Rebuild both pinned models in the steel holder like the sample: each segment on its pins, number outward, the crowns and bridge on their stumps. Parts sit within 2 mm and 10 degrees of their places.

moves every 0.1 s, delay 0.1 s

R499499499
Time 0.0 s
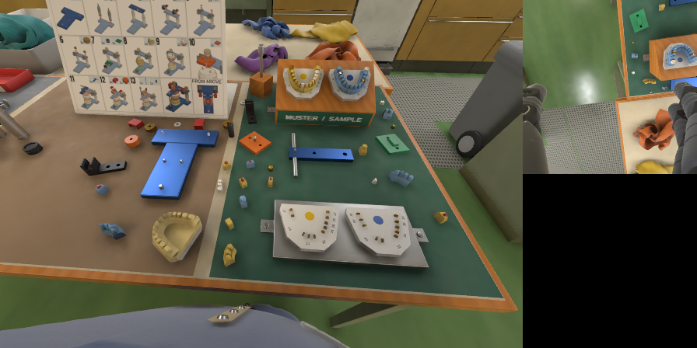C550 R605498368500600500404500527152t500408677i515590678m485590678e608426257 E515550

hold
R498499499
hold
Re505498501
hold
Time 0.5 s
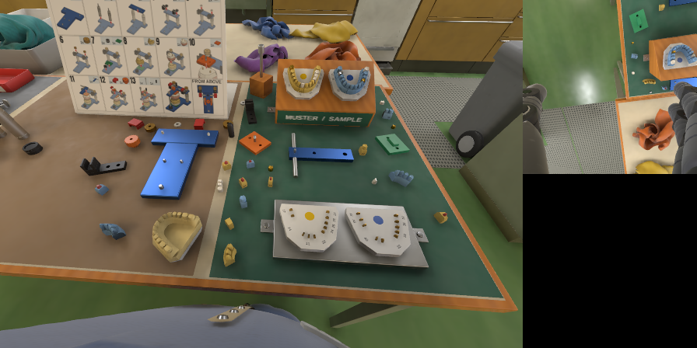C550 R605499368500600500404500527152t500408677i515590678m485590678e608426257 E515550

Re509497502
Re510497502
Re511495501
Re511496501
Re512495502
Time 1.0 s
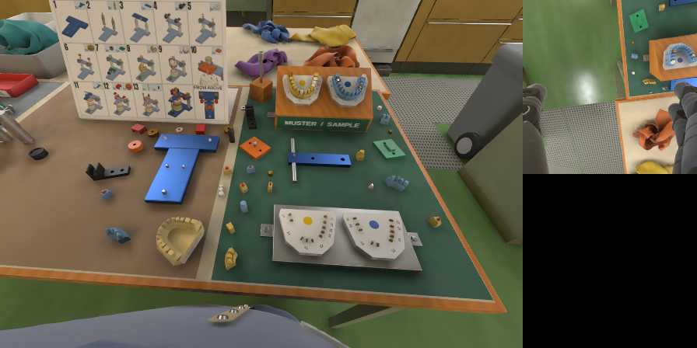C550 R605504368500600500404500527152t500408677i515590678m485590678e612428257 E515550

R499499499e512495502
Re513494502
Re514494502
Re514493502
Re514493502
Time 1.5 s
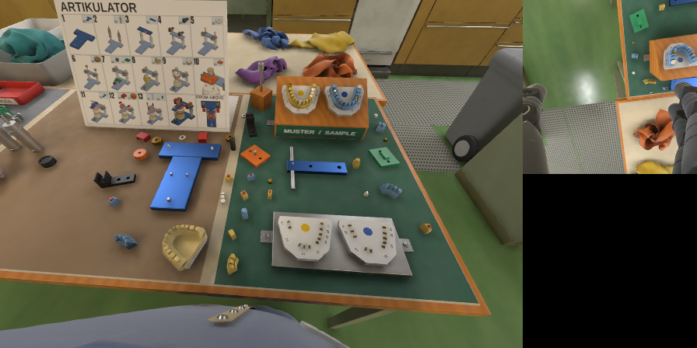C550 R605511368500600500404500527152t500408677i515590678m485590678e618431257 E515550

Re515492502
Re515492503
Re515491503
R498499499e515491503
Re515491503
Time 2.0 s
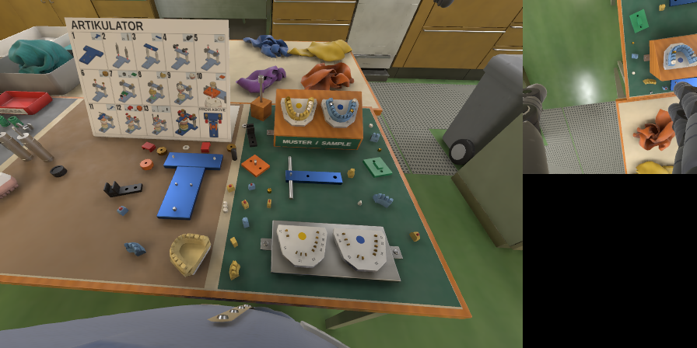C550 R605521368501600500404501527152t500408677i515590678m485590678e625435258 E515550

Re515491503
Re514490504
Re514490504
Re514491504
Re513491504
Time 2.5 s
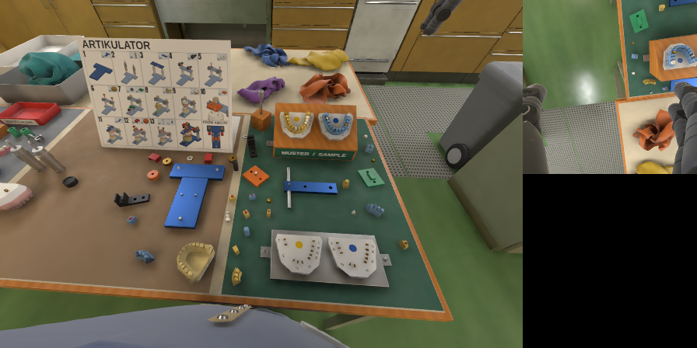C550 R605532368501600500404501527152t500408677i515590678m485590678e631439260 E515550

Re513491504
Re513491505
Re512490505
Re511490505
R498498499e511490505
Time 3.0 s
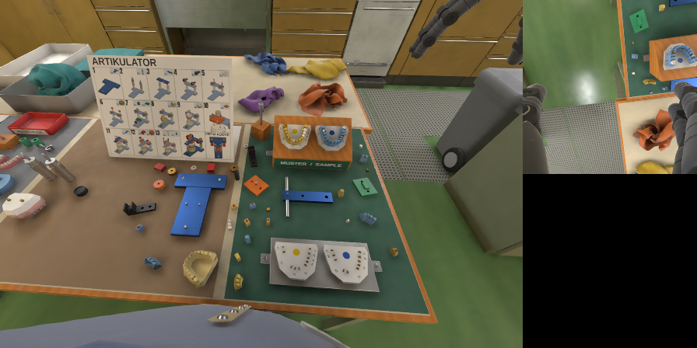C550 R605543368501600500404501527152t500408677i515590678m485590678e636444262 E515550

Re511490505
Re511490505
Re511490505
R498499499e510490506
Re510490506
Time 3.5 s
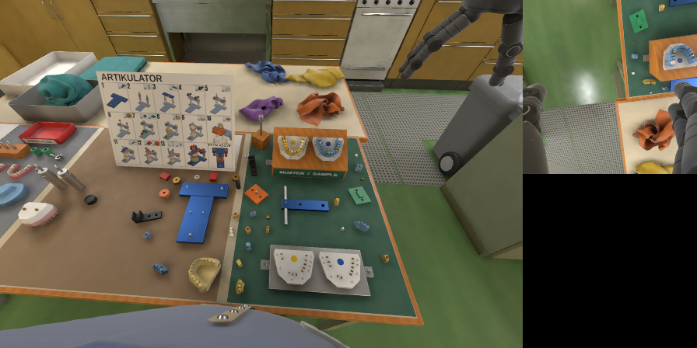C550 R605555368501600500404501527152t500408677i515590678m485590678e641449265 E515550

Re509490506
Re509491505
Re509492505
Re508491506
R498498499e508490506
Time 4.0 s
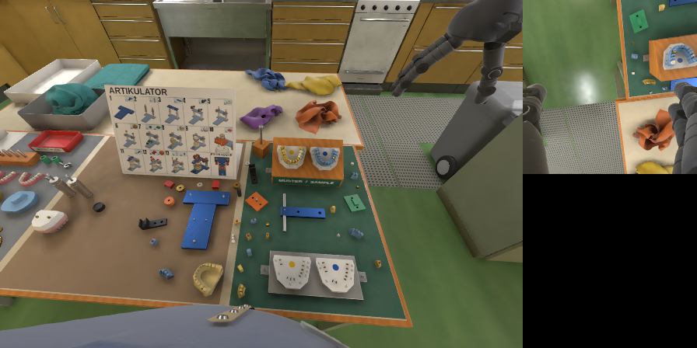C550 R605565368501600500404501527152t500408677i515590678m485590678e644453268 E515550

Re508491506
Re508491506
Re508491506
Re507490506
Re507491506
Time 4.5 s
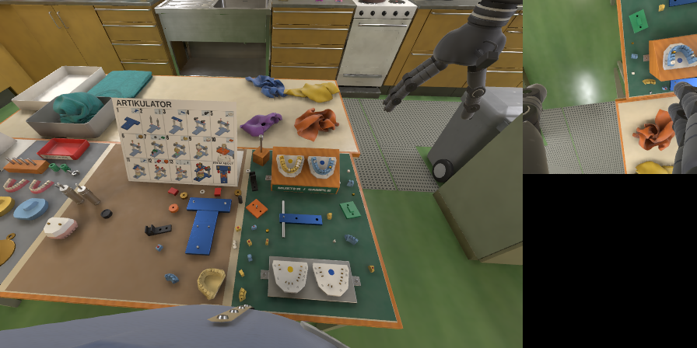C550 R605576368501600500404501526152t500408677i515590678m485590678e647458271 E515550

Re507491507
Re508491507
R498498499e507490507
Re506491506
Re505492506
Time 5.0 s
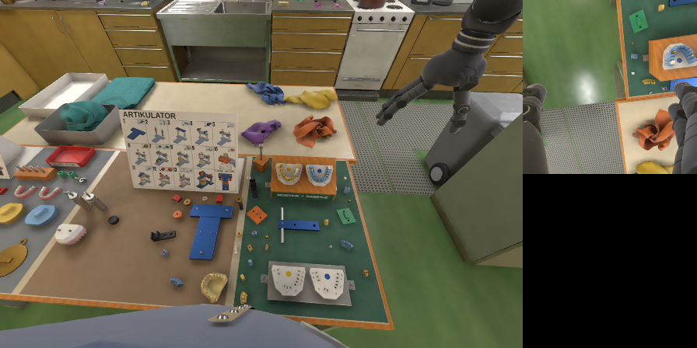C550 R605587368501600500404501526152t500408677i515590678m485590678e649463275 E515550

Re506495505
Re505495504
R499498499e504496504
Re504496503
Re504497503
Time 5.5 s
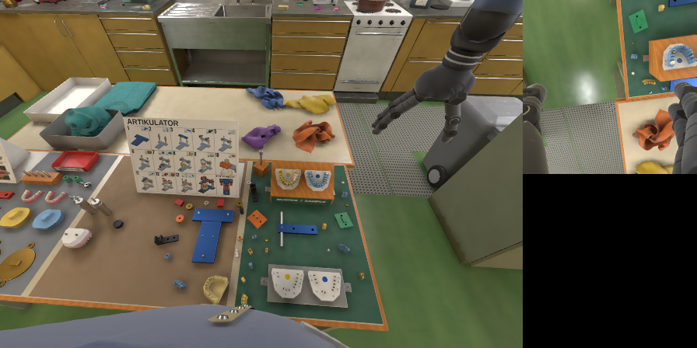C550 R605594368501600500404501526152t500408677i515590678m485590678e651466277 E515550

Re504498504
R498498499500501500500e504498503
Re503498503
hold
hold
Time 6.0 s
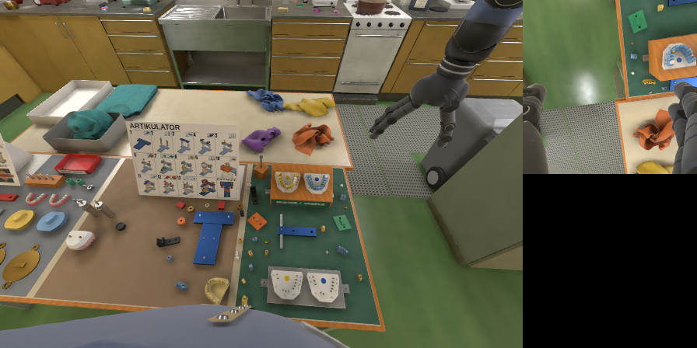C550 R605598368501600500404501527152t500408677i515590678m485590678e651468279 E515550

Re503501501
R499497499
hold
hold
R498498499
hold
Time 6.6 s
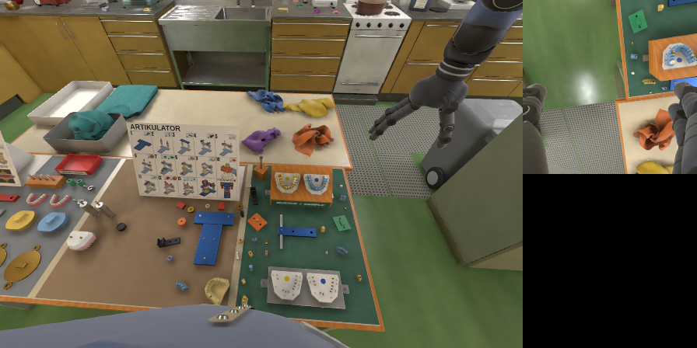C550 R605598368501600500404501527152t500408677i515590678m485590678e652468279 E515550

hold
R499496499
R499489499e501493500
R498481499e501484500
R498475499e501480500
R498475499e502481499
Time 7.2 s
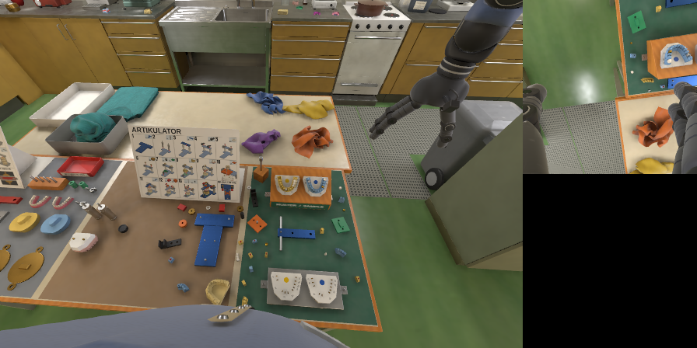C550 R605597368500600500404501527152t500408677i515590678m485590678e651467278 E515550

R498477499e502482500
R499479500e502482501
R499479500e502482501
R499479499e502482501
R498482499e502483502
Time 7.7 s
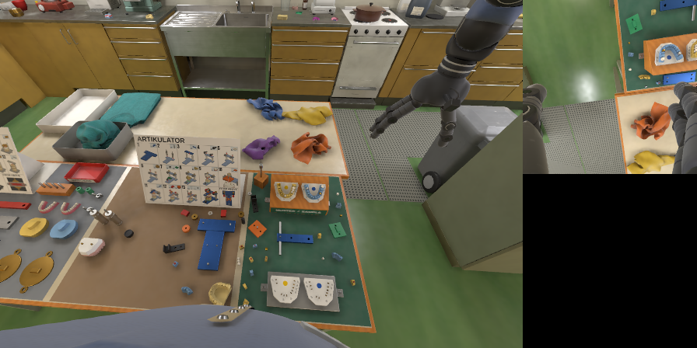C550 R605597368500600500404500527152t500408677i515590678m485590678e651467278 E515550

R498490499e502490503
Re502498502
hold
hold
hold
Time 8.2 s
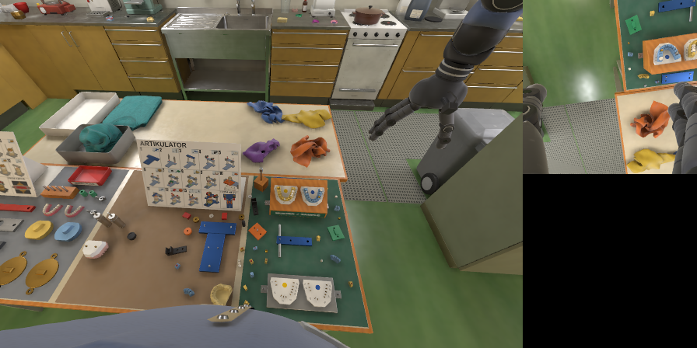C550 R605598368500600500404501527152t500408677i515590678m485590678e651468279 E515550

hold
B497498504
B491494513
B484489524
B476484534
B469479545
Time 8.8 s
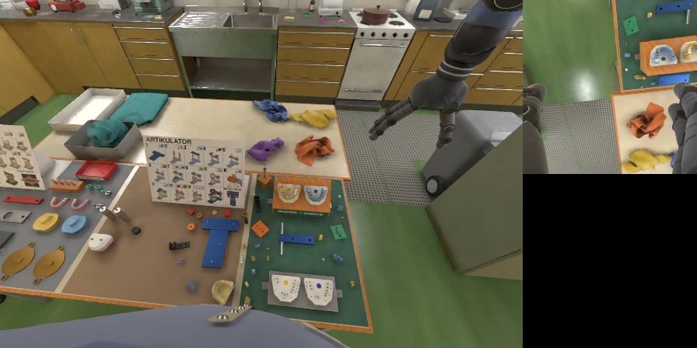C550 R605598367500600500404501527152t500408677i515590678m485590678e651468278 E515550

B463474554
B458470562
B453467569
B450464574
B448462577
